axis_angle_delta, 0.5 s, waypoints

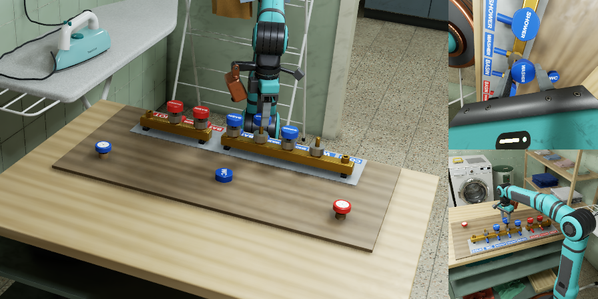R 577 252 143, 1 0 -100, 77 63 0, 46. Base. Camera 2171 1005 1004, -77 -42 -48, -50 86 6

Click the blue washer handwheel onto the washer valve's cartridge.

position: -1.7 -0.9 -0.1; rotation: 0.00 0.00 -1.00 15.0; gripper: 3.6
base: 0.0 0.0 0.0
